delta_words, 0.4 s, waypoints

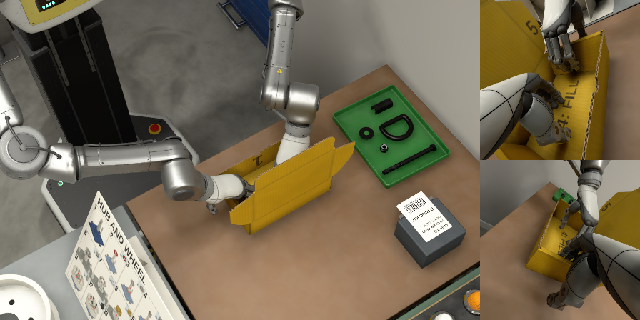R -112 1613 892, 1 100 0, 93 0 36, 72, tips 12 9 134, 25 95 135, 7 99 135, -11 100 131. L 30 1627 964, 0 100 -1, 29 0 96, 48, tips 13 -19 134, 25 -84 135, 7 -83 135, -11 -84 131. Base. Camera 1646, -4 85 53, 100 5 0

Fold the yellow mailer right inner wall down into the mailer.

R right 3 down 9 near 4 tipaway 0 close 14t500506500i499491500m500492500r500497500 L down 9 away 3 tipaway 0 close 1t500500501i499501500m500500500r500500500 B500500500
